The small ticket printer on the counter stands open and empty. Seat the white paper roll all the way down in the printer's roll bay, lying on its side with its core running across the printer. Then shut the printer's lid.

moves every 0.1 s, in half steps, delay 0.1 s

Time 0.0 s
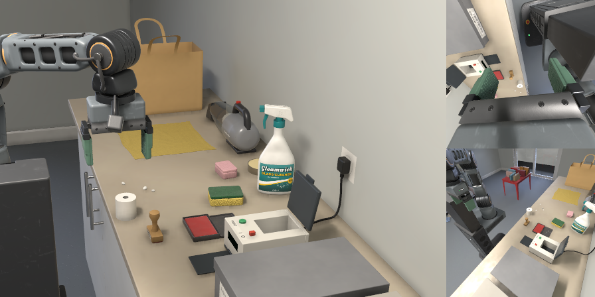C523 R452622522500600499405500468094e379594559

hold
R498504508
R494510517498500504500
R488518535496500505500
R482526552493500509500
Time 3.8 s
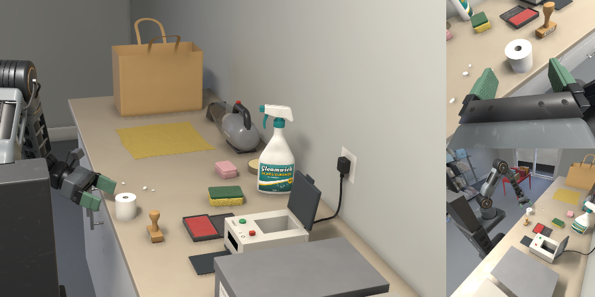C523 R424705644593531478477500403094e378616615

R515506498
R527512495
R538516494
R540518493
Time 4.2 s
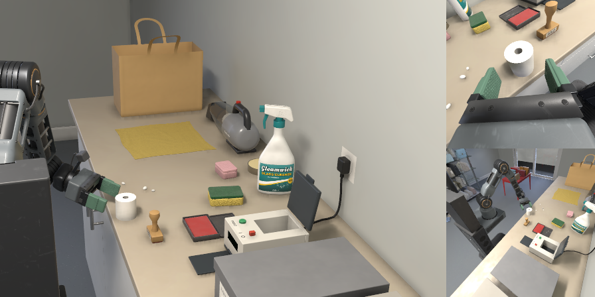C523 R430708644593531478477500403074e381618616

R535518493
R529514494
R523510496
R512506497
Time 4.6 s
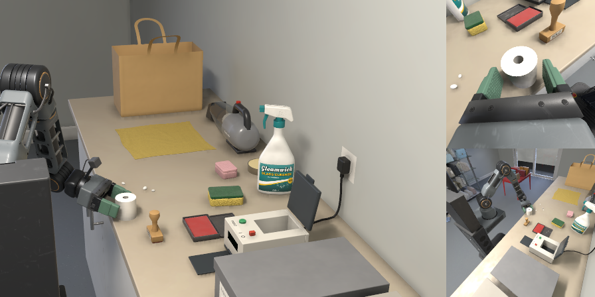C523 R437711642593531478477500403074e385620617

R506504499500500500474
hold
R503500501
R502500499
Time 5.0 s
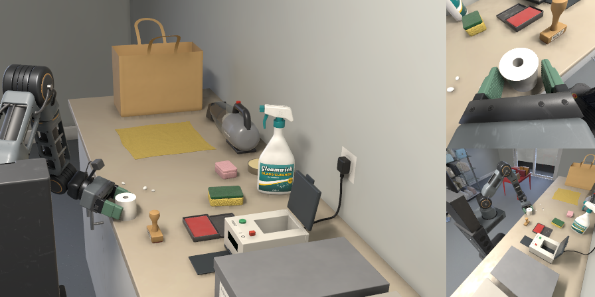C523 R438711642593531478477500403062e386620618

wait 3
R500500500500500500493
hold
hold
R503490498504504500500
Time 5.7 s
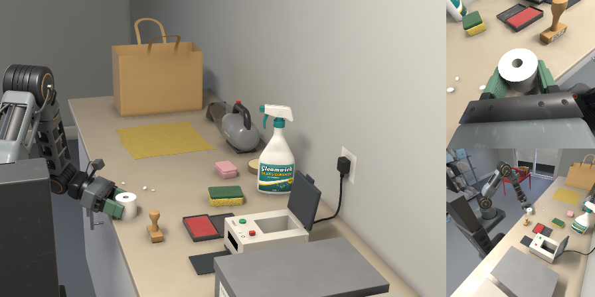C523 R438711642593531478477500403055e386620618

R507476496511510498500
R513460490520518498500
R520446486529526494500
R528432481536536490500
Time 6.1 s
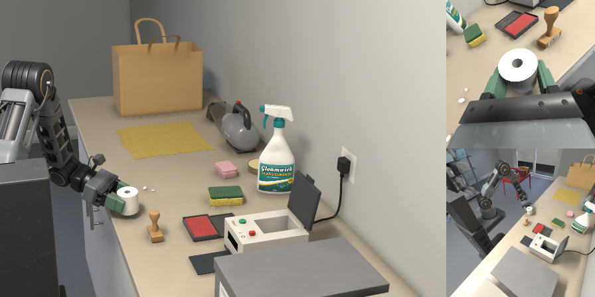C523 R441703640590533471465515408055e387615612

R539426475544544488500
R549428469550550487500
R556434465551552484500
R564444462552554481500
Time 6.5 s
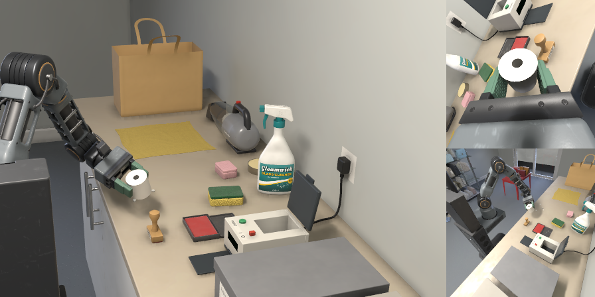C523 R449689634581537455441544432055e391609604

R569452459552554481500
R572460457551554479500
R574468456547554477500
R578476456547556477500
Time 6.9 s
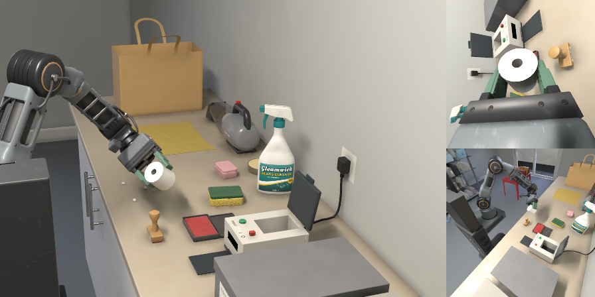C523 R466679623563548439433574490055e399606595

R581482457546556475500
R582486458543556475500
R581492459543556475500
R582496458542558473500
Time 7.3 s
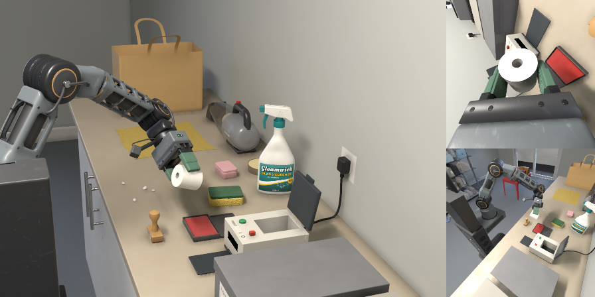C523 R484676613545560434456579542055e409609593

R583500460542558473500
R581504464539558472500
R577506466538560473500
R577510469538560473500
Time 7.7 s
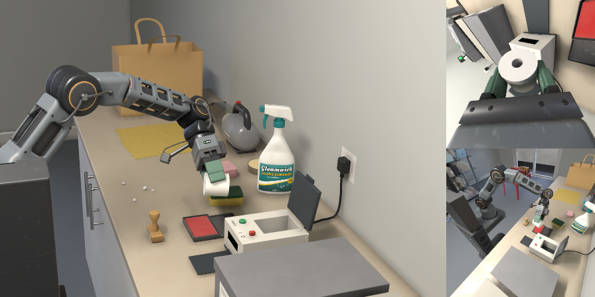C523 R502676605529573437499565576055e422616591

R576512471537560471500
R572514476537560471500
R568516481535560472500
R561518485533558473500
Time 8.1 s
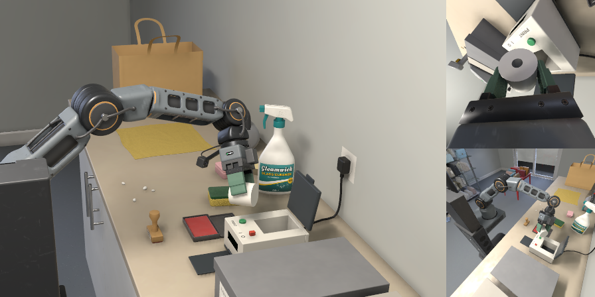C523 R516679600519583447543542580055e431623589

R556518488532554476500
R549518492529550478500
R542518496526548480500
R535516500524544481500
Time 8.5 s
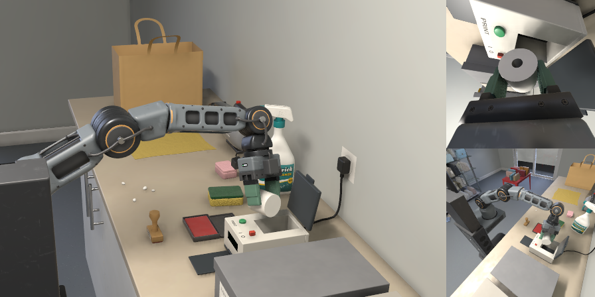C523 R529684597515591462581511558055e443638586

R527512503520538483500
R521510504518532487500
R516510504514524489500
R513506502509516492500
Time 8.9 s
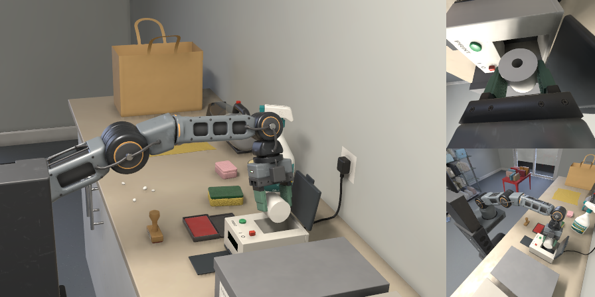C523 R534686598517594471593495537055e446645584

R505502501505510497500
R503500501
R500500500502502499500
R500500500
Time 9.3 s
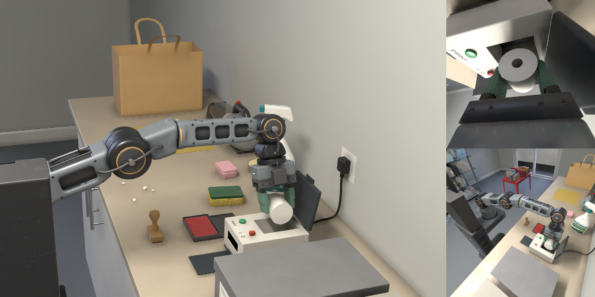C523 R535687598517595473595492532055e447646584

hold
hold
hold
R499502498498500501500
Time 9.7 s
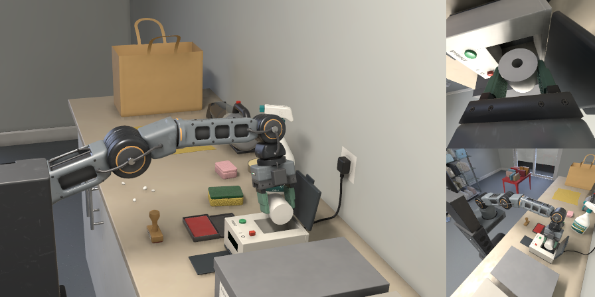C523 R535687598517595473595492532055e447646584

R499508498499498503500
R499518498498498504500
R499524498499498505500
R498532501
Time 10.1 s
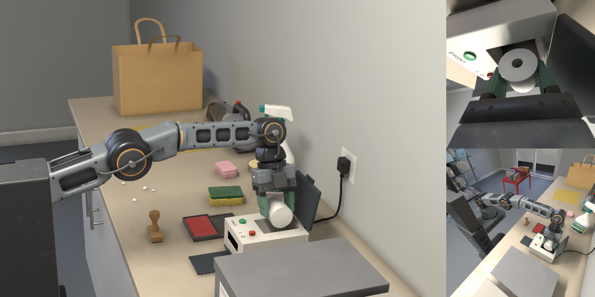C523 R535690597515595472594495533055e448648584

R500538500499500503500
R500536500498500504500
R500538500
R500536500499500503500
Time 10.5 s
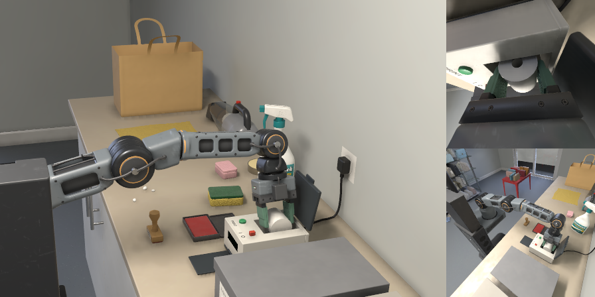C523 R535699597512595471594498533055e449653585

R500530500499500503500
R499528498499500503500
R499522498
R501516497
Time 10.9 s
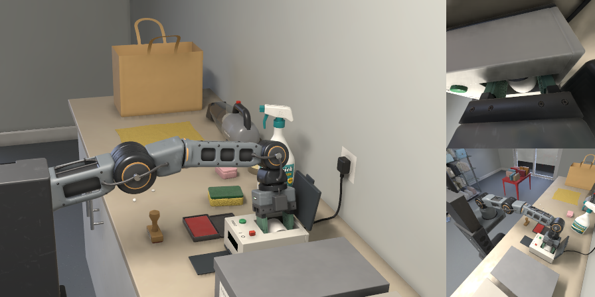C523 R535705597511595471594499533055e450656585

R501514497
R501508497
R500502500500500500510
R500502500498500501507
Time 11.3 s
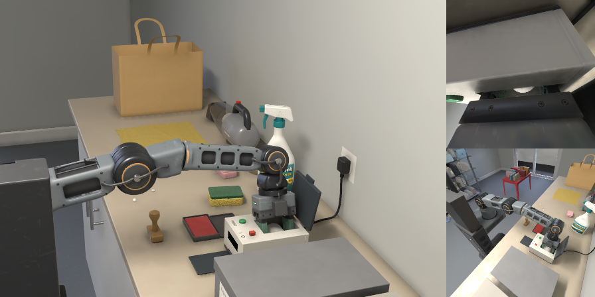C523 R536707597511595471594500533055e450657584

hold
R500500500500500500500
hold
hold
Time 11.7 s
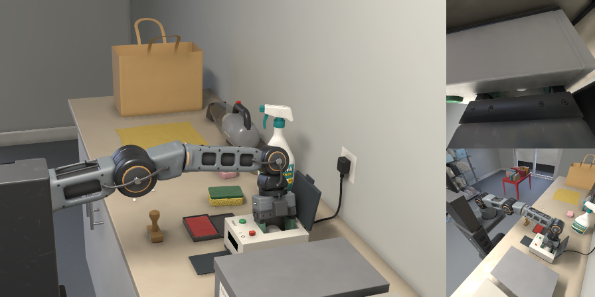C523 R536708597510595470594500533062e450658585

hold
hold
R498494501
R499484503
R499468503501500497500
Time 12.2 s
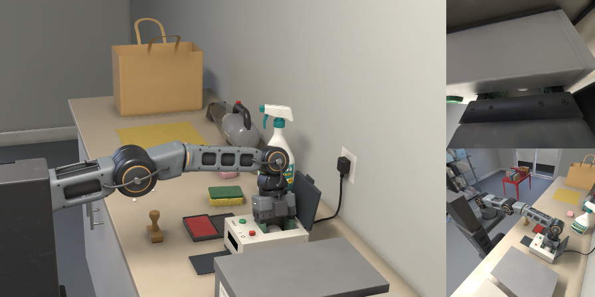C523 R536707597510595470594500533062e450658585

R499456503502500496500
R499442503504500495500
R499436503504500495500
R500438500509500492500
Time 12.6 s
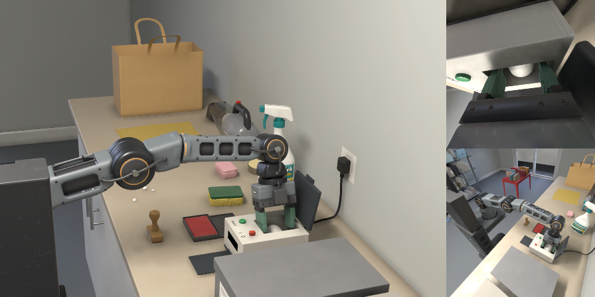C523 R535696597513595472594497533062e449651584

R503444501516498488500
R506454499523496484500
R510466501531494482500
R510470501533494481500
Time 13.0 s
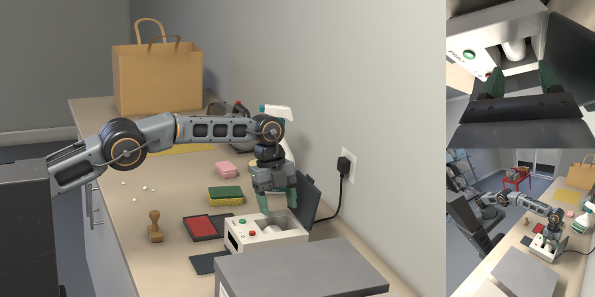C523 R536685598523596486593482534062e443635579

R511468503533496481500
R515460505528496481500
R522454506524496481500
R534450510518496480500
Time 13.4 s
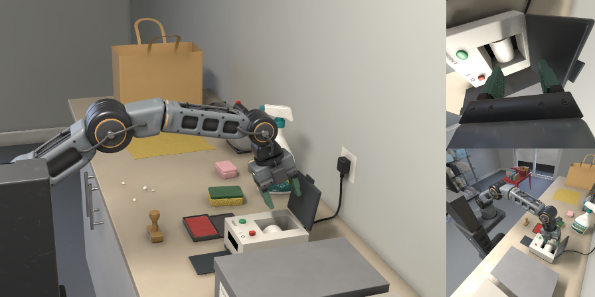C523 R539677598538592509587462531062e438626574

R544454516512498481500
R548474518507500484500
R548496518505500488500
R537516515
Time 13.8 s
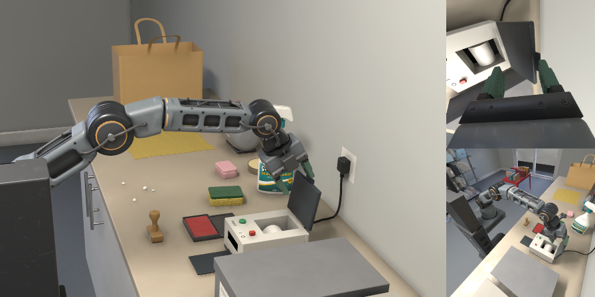C523 R549669601549586517581448528062e443633575

R524526509
R512524505
R505518501
hold
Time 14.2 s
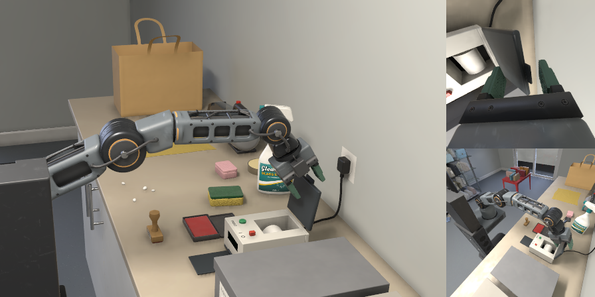C523 R553674603550585517580447528062e447639576

hold
R500500500
hold
R500500500500500500474
R495500499
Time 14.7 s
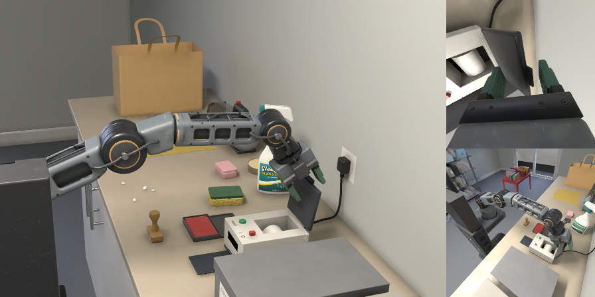C523 R554675603550585517580447528062e447640576

R491498496
R485496495
R480498493501500502500
R476496491499500503500
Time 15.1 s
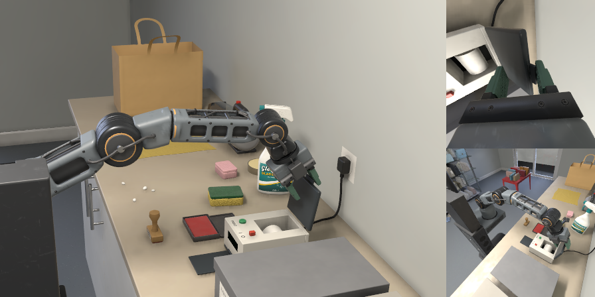C523 R551674602550585518580447528043e443633575

R473500490
R473500490
R471500490499500503500
R467504487
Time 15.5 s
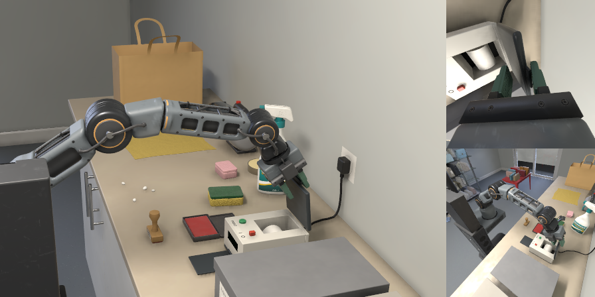C523 R545674600549586517581448528036e438625574

R464510486499500503500
R460518487498500504500
R459524485497500506500
R459532485497500511500
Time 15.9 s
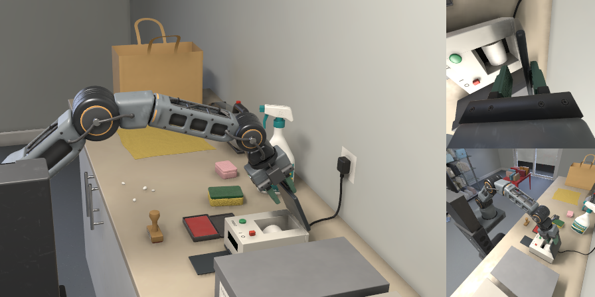C523 R536678597546587516582451529036e432618572

R459538485496500516500
R462544487493500523500
R471542490490500527500
R476536491490500529500
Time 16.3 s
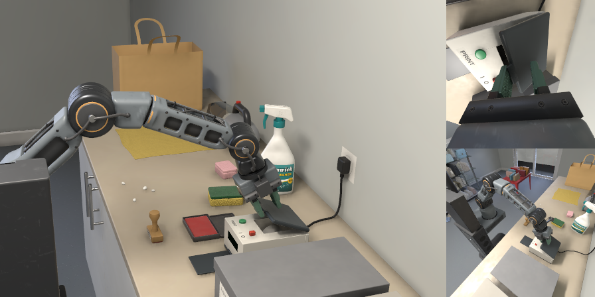C523 R528687594532594511589466531036e433619572

R479528492489500532500
R481522495488500530500
R484518496489500528500
R488516495492500521500
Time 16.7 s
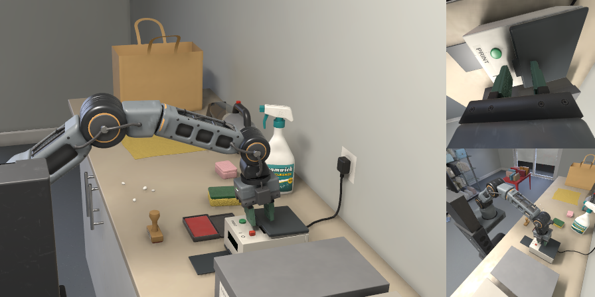C523 R524693593510599503594490533036e438626574

R494516497495500515500
R497516499
R497524499
R497526499
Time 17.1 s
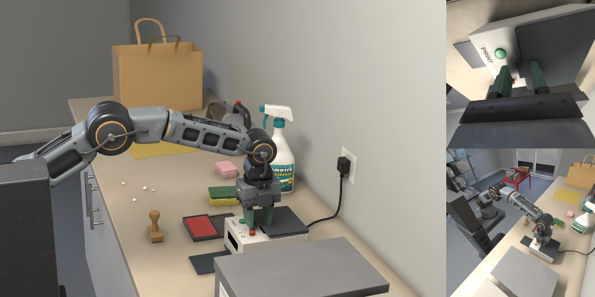C523 R523694593505600501594495533036e440628574

R497524499
hold
hold
R497514499
R497500499
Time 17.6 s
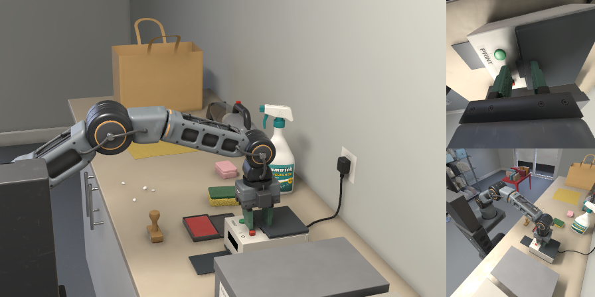C523 R523694593505600501594495533036e440628574

R492476498
R483448494499500503540
R468426489500500500540
R455422483500500500540
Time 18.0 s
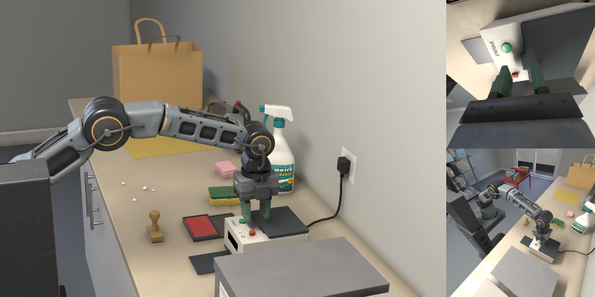C523 R520687592503600501594497533036e438626574

R447420480500500500540
R444426480501500502540
R456444484501500502540
R473464490500500500540
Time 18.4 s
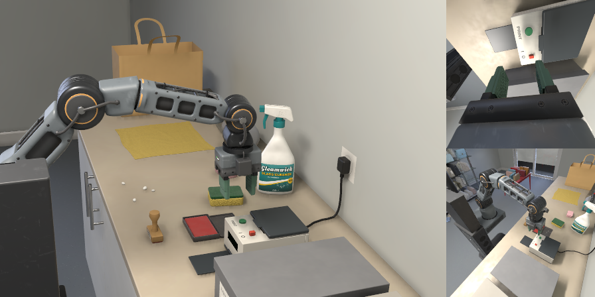C523 R508669587504600502594496533061e424611570

R488484495498500501533
hold
hold
R501500502
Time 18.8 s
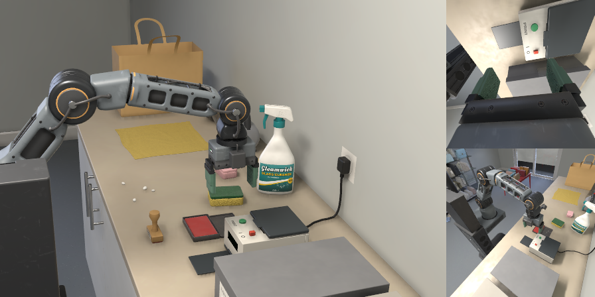C523 R506667587503600501594497533094e423610569

hold
hold
hold
hold
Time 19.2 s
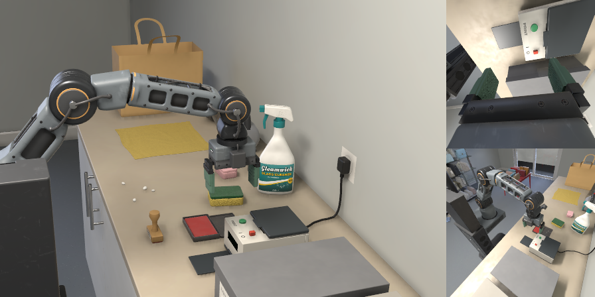C523 R507667587503600501594497533094e423610569

hold
hold
hold
hold
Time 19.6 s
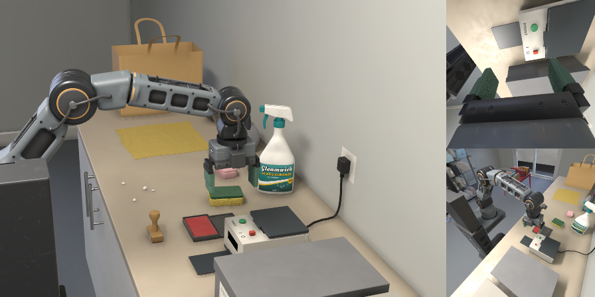C523 R507667587503600501594497533094e423610569

done
